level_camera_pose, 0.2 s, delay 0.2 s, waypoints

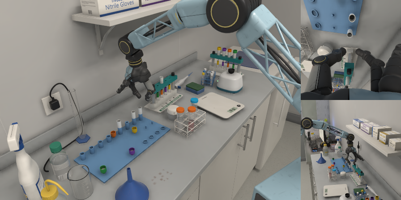R -67 567 1040, 10 98 15, -82 0 58, 28, tips 0 -26 176, 30 125 157, 0 25 178, -30 124 157. Base. Camera 1592, -3 50 87, 100 5 0
R483642510510598515418500558028t500500500i500500500m500500500r500500500 B500500500

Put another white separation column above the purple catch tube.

R479642501518588543408500540028r500500501 B501500501
